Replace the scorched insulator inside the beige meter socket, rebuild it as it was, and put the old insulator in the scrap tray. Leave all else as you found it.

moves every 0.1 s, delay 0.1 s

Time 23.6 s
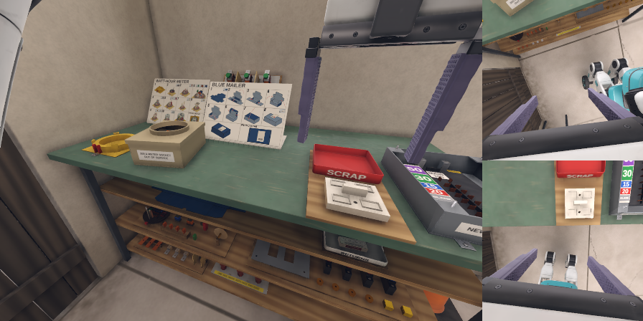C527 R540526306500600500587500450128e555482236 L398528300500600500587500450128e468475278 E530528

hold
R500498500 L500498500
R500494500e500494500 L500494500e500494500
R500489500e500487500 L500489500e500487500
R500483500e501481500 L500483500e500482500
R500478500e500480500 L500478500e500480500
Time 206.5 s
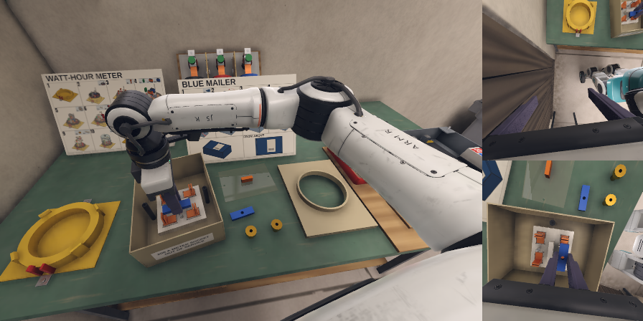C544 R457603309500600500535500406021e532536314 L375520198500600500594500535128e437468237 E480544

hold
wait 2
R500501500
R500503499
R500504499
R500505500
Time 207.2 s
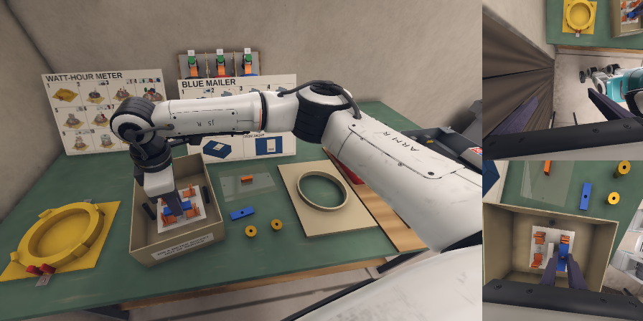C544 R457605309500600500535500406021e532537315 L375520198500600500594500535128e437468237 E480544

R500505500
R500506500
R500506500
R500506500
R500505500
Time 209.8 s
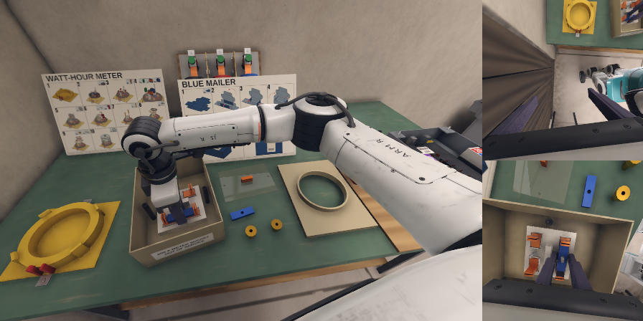C544 R458613309500600500535500406031e533541314 L375520198500600500594500535128e437468237 E480544

R500498500
R500489500
R500478500
R502468500
R507463501
R520465503
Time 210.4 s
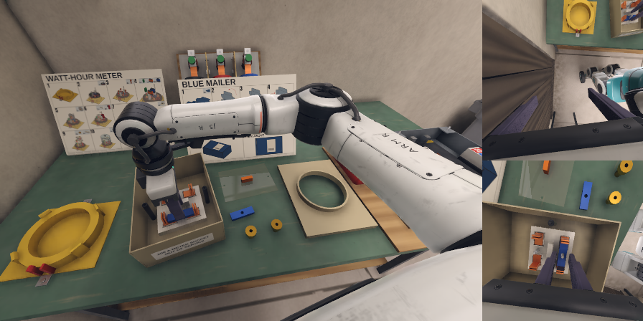C544 R458602309500600500535500406031e534534315 L375520198500600500594500535128e437468237 E480544

R534469504
R544475505
R548483506
R550494506
R550506506
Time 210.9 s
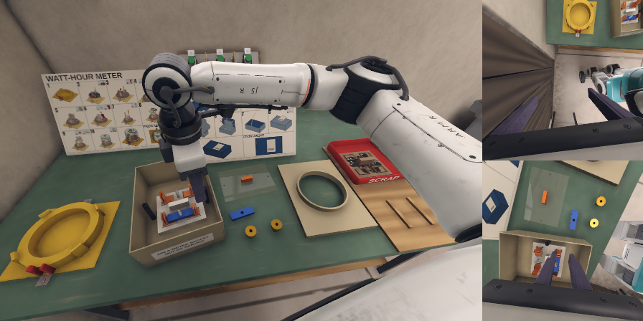C544 R479588312499600501535501406031e557530319 L375520198500600500594500535128e437468237 E480544

R545521505
R537534504
R525543502
R515544501
R507537501
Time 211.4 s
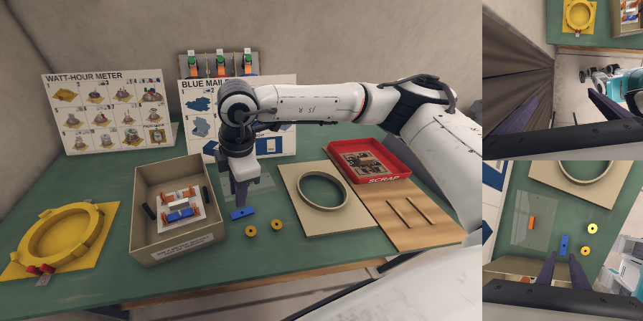C544 R499604314500600500535500406031e575539317 L375520198500600500594500535128e437468237 E480544

R502525501
R501512501
hold
R500500500
hold
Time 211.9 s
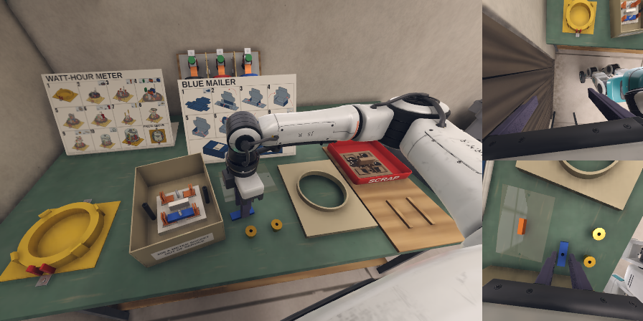C544 R500614314500600500535500406031e575543317 L375520198500600500594500535128e437468237 E480544

R500501500
R500507500
R500513500
R499513500
R499510500
R500507500
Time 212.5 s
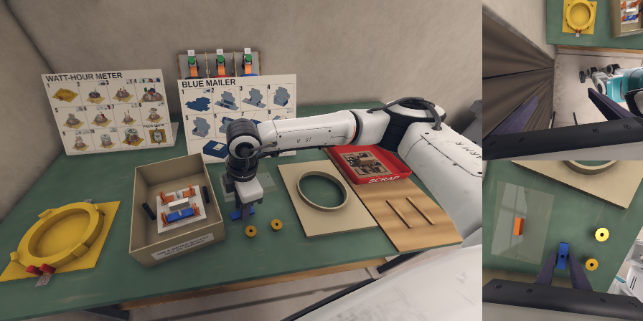C544 R500618314500600500535500406031e575545316 L375520198500600500594500535128e437468237 E480544

R500504500
R500502500
hold
hold
R500500500500500500469
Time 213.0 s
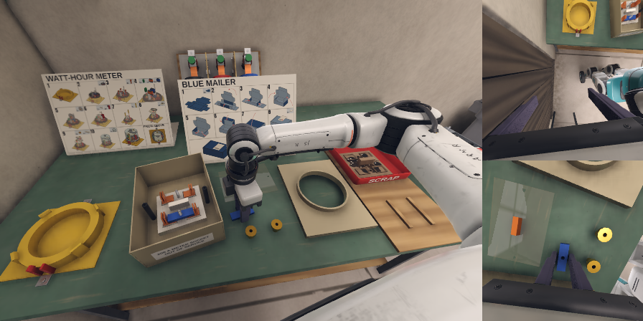C544 R500620314500600500535500406031e575546316 L375520198500600500594500535128e437468237 E480544

hold
hold
hold
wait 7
R500495500
R500488500
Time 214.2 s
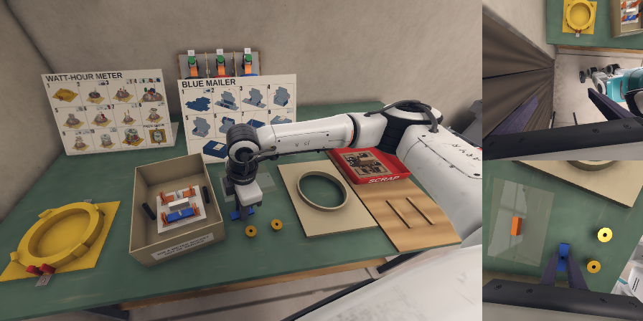C544 R500620314500600500535500406021e575545316 L375520198500600500594500535128e437468237 E480544

R500477500
R499465500
R494457501e493476503
R487454503
R478456506
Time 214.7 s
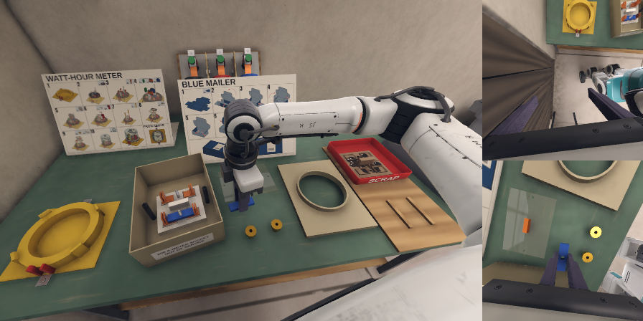C544 R498603315500600500535500406021e572536318 L375520198500600500594500535128e437468237 E480544

R469462508
R461473509
R454484510
R451494512
R451503512
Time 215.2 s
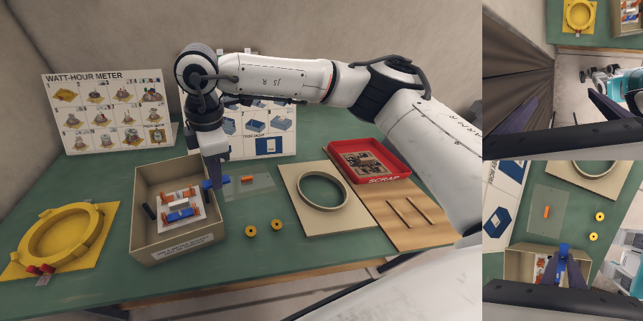C544 R478587319501600499535499406021e549529318 L375520198500600500594500535128e437468237 E480544

R453512512
R455520512
R461527510
R470533508
R481530505
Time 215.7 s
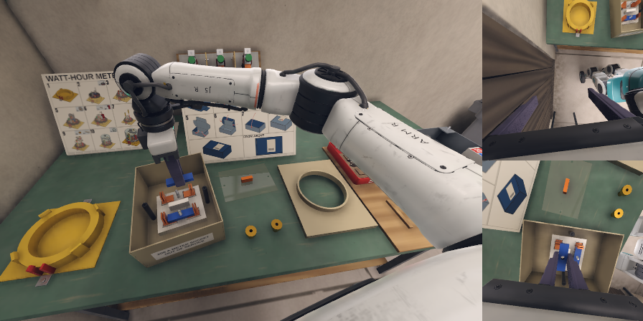C544 R455596325501600499535499406021e527534312 L375520198500600500594500535128e437468237 E480544

R492522503
R499512502
R501505501
hold
hold
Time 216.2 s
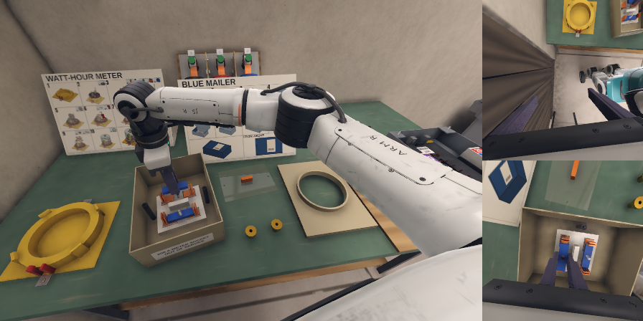C544 R451604326500600500535500406021e525537312 L375520198500600500594500535128e437468237 E480544

hold
hold
R500502500
R500504500
R500505500
R500505499
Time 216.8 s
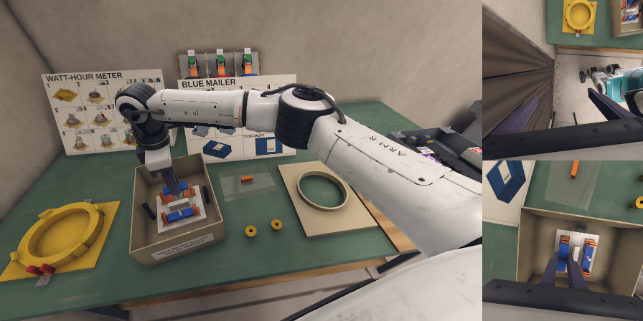C544 R451606326500600500535500406021e525538312 L375520198500600500594500535128e437468237 E480544

R500505499
R500506500
R500506501
R500506500
R500505500
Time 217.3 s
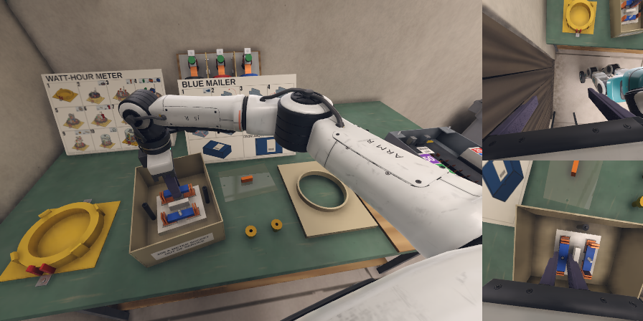C544 R451609326500600500535500406021e525539311 L375520198500600500594500535128e437468237 E480544

R500505500
R500506500
R500506500
R500505500
R500505500
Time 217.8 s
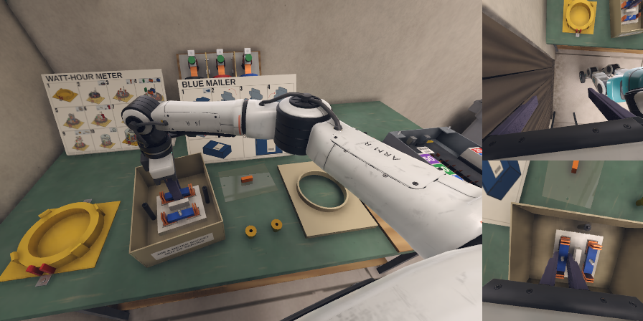C544 R451612326500600500535500406021e525541311 L375520198500600500594500535128e437468237 E480544

R500505500
R500504500
hold
hold
R500500500
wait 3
R500500500500500500510
hold
hold
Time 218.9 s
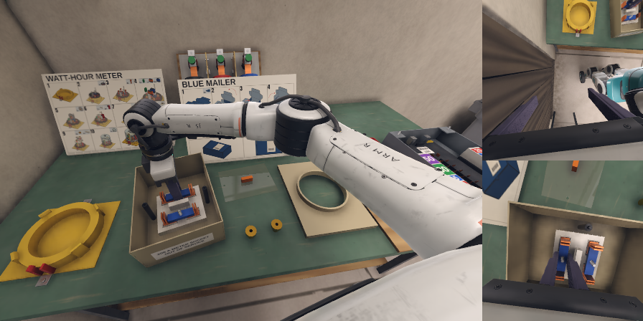C544 R451613326500600500535500406021e525541311 L375520198500600500594500535128e437468237 E480544

hold
hold
hold
hold
R500493500
R500482500
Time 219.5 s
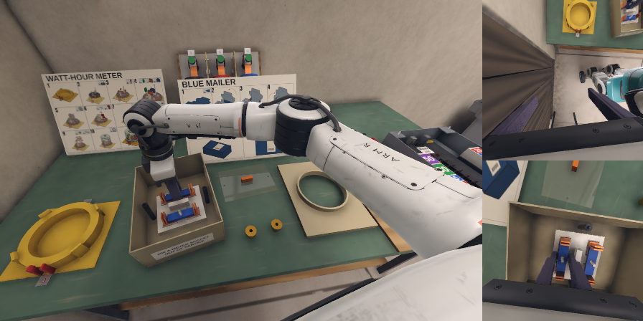C544 R451612326500600500535500406031e525541311 L375520198500600500594500535128e437468237 E480544

R501469500500498500500
R505460499500494500500
R517461495500489500500
R531467490500483499500
R541476487499480499500
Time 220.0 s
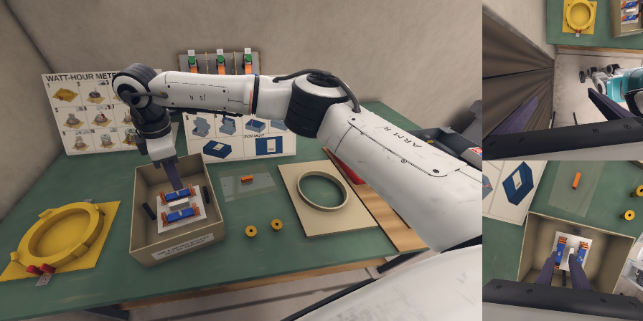C544 R459593323500600501550501413031e533531315 L375520198500600500594500535128e437468237 E480544

R547483485499480500500
R550490484499480500500
R550495483499480499500
R550499483499480499500
R550502483499480499500
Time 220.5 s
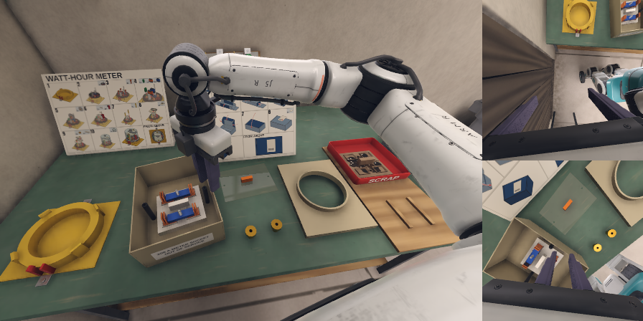C544 R485588315499600501579501438031e560530319 L375520198500600500594500535128e437468237 E480544

R551506483499480499500
R551510483499480499500
R549514484499480499500
R547519485499480499500
R542526486499480499500
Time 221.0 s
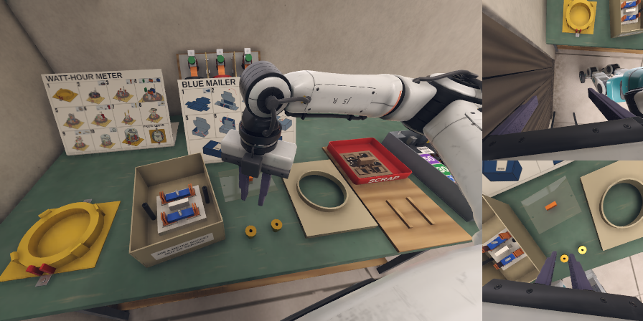C544 R512593306499600501596501472031e587535313 L375520198500600500594500535128e437468237 E480544

R536533488499480499500
R525532492500483499500
R513526495500488499500
R504516498499494499500
R501507500
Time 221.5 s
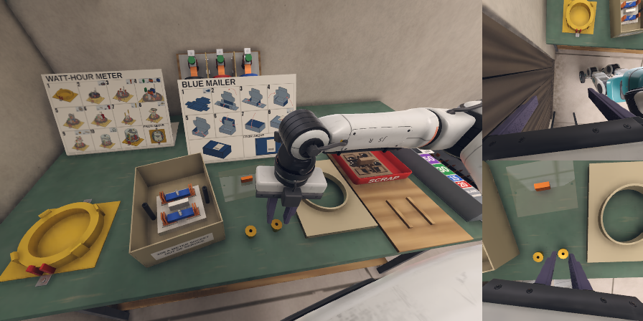C544 R523608302500600500600500498031e598542307 L375520198500600500594500535128e437468237 E480544

R500501500500500500500
hold
R500499500500500500513
R500500501
hold
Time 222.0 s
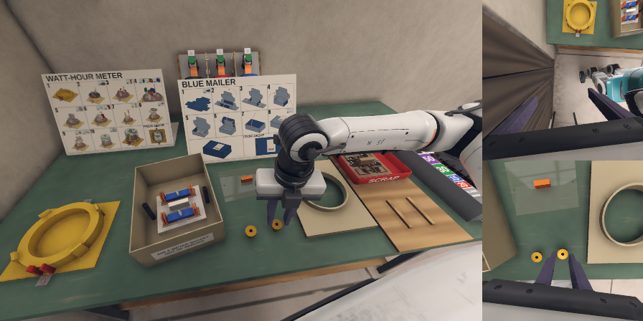C544 R523608302500600499600500499040e598542307 L375520198500600500594500535128e437468237 E480544

R500500500
hold
R500505500
R500512500
R500514499
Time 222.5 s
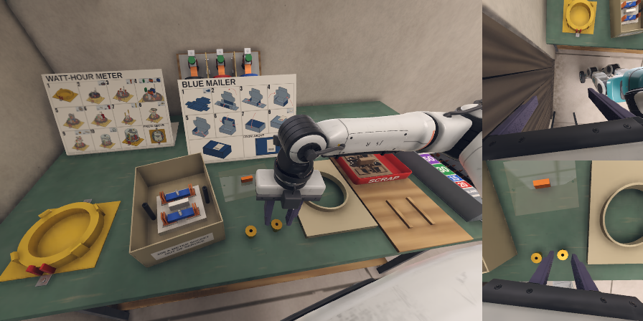C544 R523611302500600499600500499044e598543307 L375520198500600500594500534128e437468237 E480544

R500511499501500500500
R500508500
R500505500
R500503500
hold
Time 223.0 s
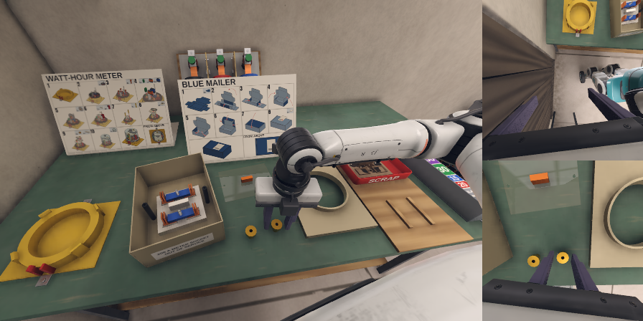C544 R523615302500600500600500499044e598545307 L375520198500600500594500535128e437468237 E480544

hold
R500500500500500500460
R500500500500500500460
R500500500500500500460
R500500500500500500466
hold
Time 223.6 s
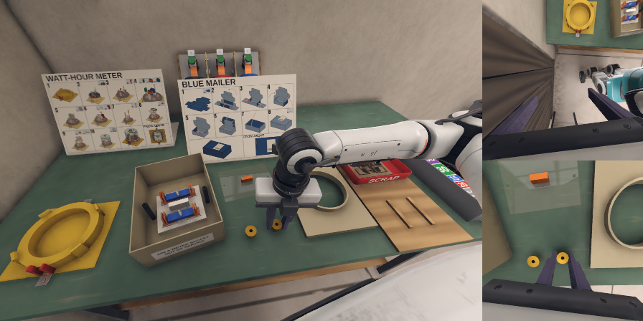C544 R523615302500600500600500499028e598545307 L375520198500600500594500535128e437468237 E480544

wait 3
R500499500
R500493500500498500500e500493501
R499485500500496500500
R493474501500490500500
R484462502500482500500
R473459503499476500500
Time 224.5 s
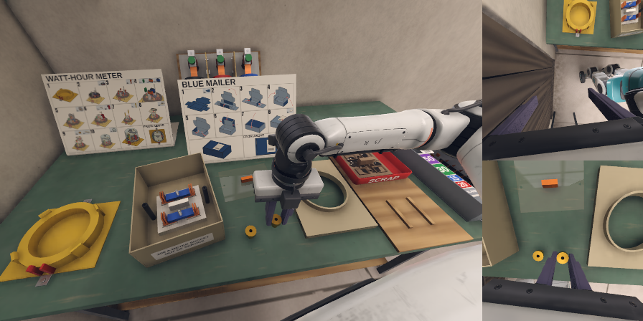C544 R520604303500600500599500515028e595539309 L375520198500600500594500535128e437468237 E480544

R463462504499474500500
R456468504500474500500
R452474504501474500500
R450479505501474500500
R448483506500474501500e448487506
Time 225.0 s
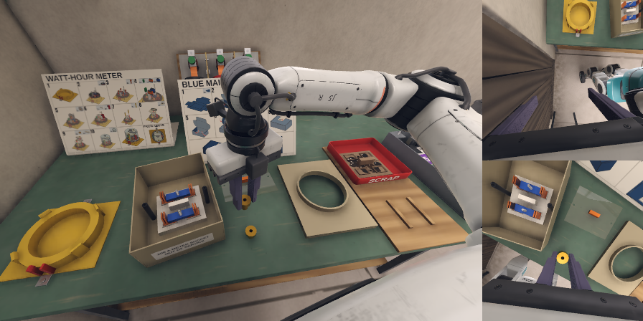C544 R496587305501600500580499560028e569532318 L375520198500600500594500535128e437468237 E480544

R447489506500474501500
R446494506500474501500
R446502505501474501500
R447510506501474501500
R456522505501475501500
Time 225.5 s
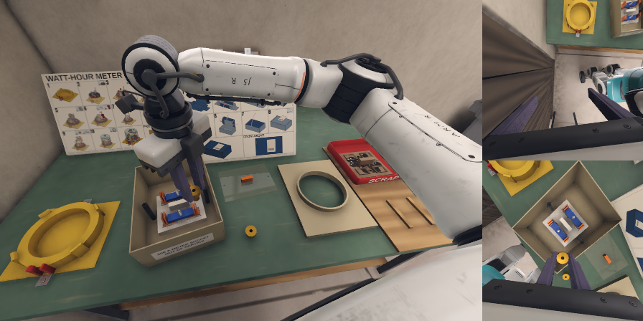C544 R467585308501600499541500591028e540529317 L375520198500600500594500535128e437468237 E480544

R468533504501477501500
R482532503501483501500
R494523502500491501500
R500513502500497501500
hold
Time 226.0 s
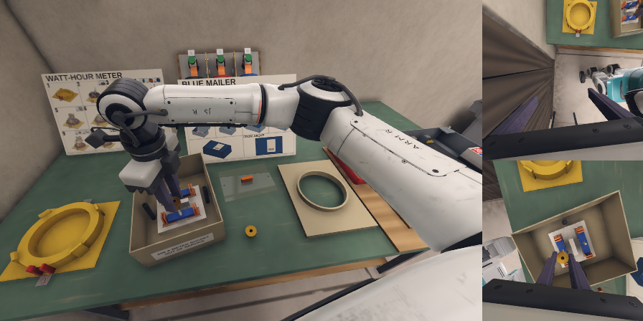C544 R457598309500600500515500599028e532536314 L375520198500600500594500535128e437468237 E480544

R500501500
hold
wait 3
R501500500
hold
hold
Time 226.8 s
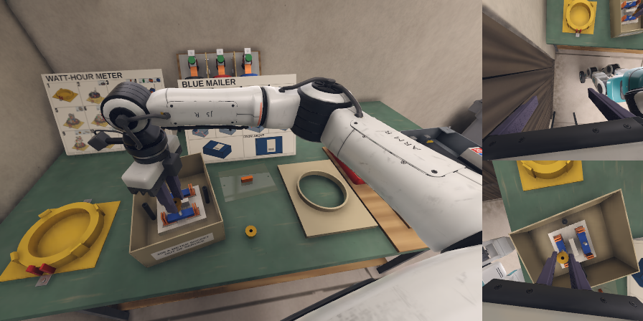C544 R458599309500600500516500599028e532536315 L375520198500600500594500535128e437468237 E480544

R500503501
R500507501
R500509500
R501509500
R501510500
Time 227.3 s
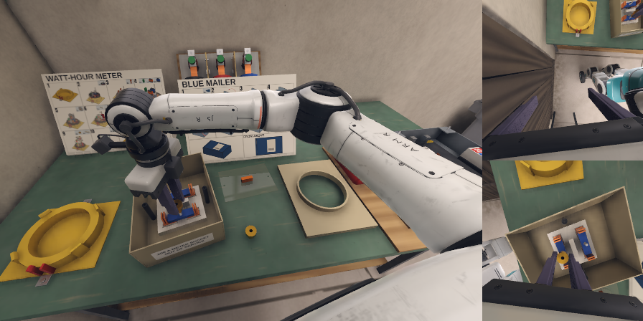C544 R458602309500600500516500599028e532538315 L375520198500600500594500535128e437468237 E480544

R500509500
R500506500
hold
hold
hold
R501503501500507500500
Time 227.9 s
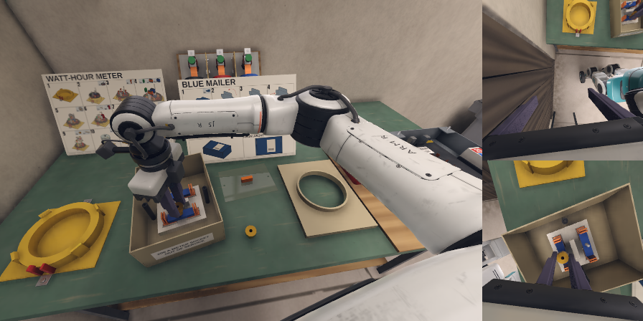C544 R458604309500600500516500599028e532539315 L375520198500600500594500535128e437468237 E480544

R501503501500517500500
R501503501500534500500
R501503501500549500500
R501503501500556500500
R501503501500557499500
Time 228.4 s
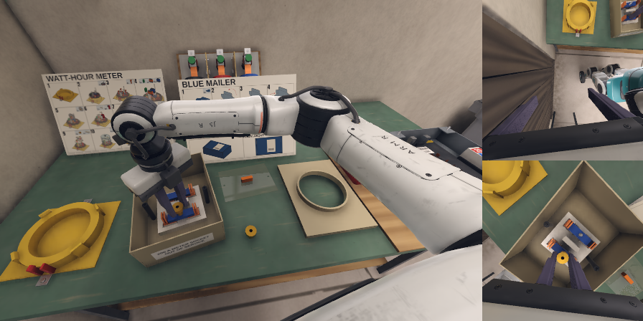C544 R458604309499600500575501566028e533539315 L375520198500600500594500535128e437468237 E480544

R501503501500557499500
R501503501500558500500
R501503501500558500500
R501503501500557500500
R501503501500557500500
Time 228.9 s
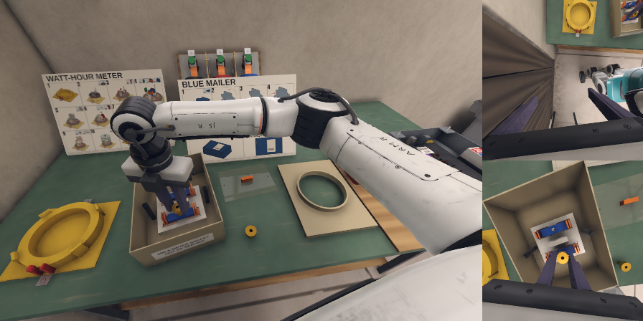C544 R458604309500600500594500466028e533540315 L375520198500600500594500535128e437468237 E480544

R501503501500558500500
R501503501500558500500
R501503501500557500500
R501503501500557500500
R501503501500558500500
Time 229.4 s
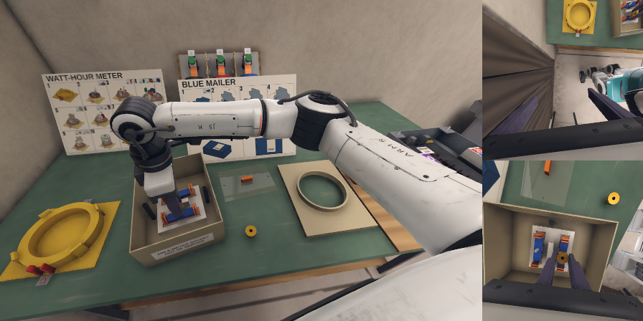C544 R457604309500600500515500401028e533541315 L375520198500600500594500535128e437468237 E480544

R501503501500558500500
R501503501500557500500
R501503501500557500500e499508499
R501503501499558500500
R501503500499558500500
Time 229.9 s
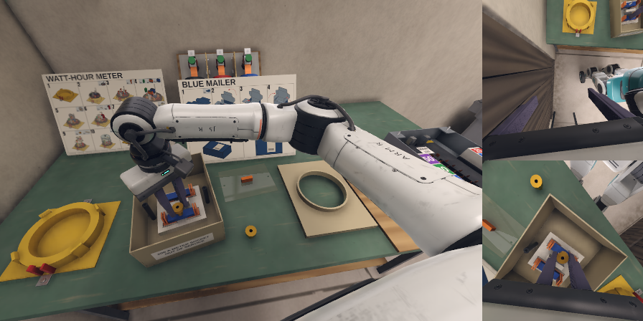C544 R457605309499600500420500440028e532544314 L375520198500600500594500535128e437468237 E480544

R501503500500557500500
R501503500500557500500
R501503500499557500500
R501503500499558500500
R501503501499558500500
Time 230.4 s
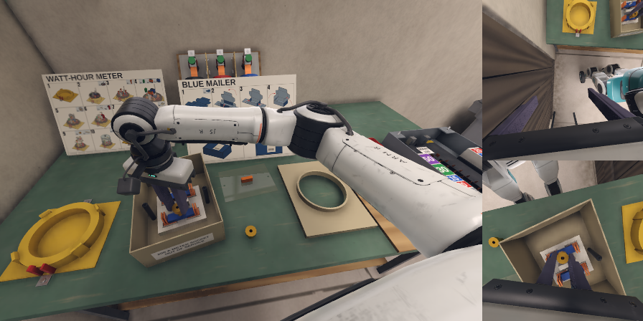C544 R458605309499600500409499542028e532546314 L375521198500600500594500535128e437468237 E480544

R501503501500557499500
R501503501500553499500
R500503500500534500500
hold
hold
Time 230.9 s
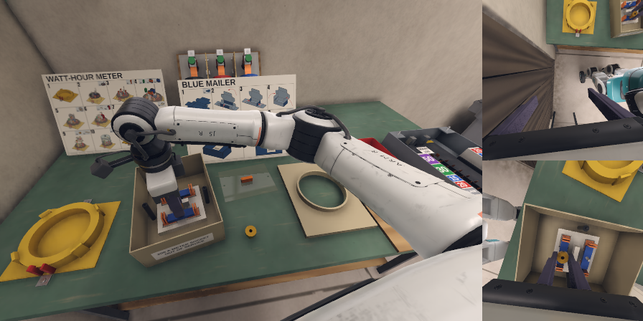C544 R458605309500600500460500592027e532548314 L375520198500600500594500535128e437468237 E480544

hold
R500500500
hold
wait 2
R500501500500493500510
R500502500500483500509
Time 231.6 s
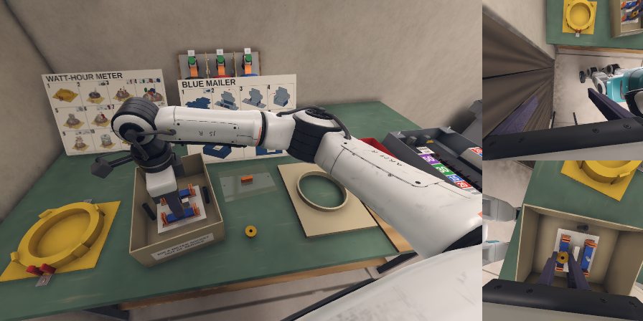C544 R458605309500600500456500590027e532548314 L375520198500600500594500535128e437468237 E480544

R500502500500466500500
R500502500500450500500
R500501500500443500500
R500500500500441500500
R500500500500441500500
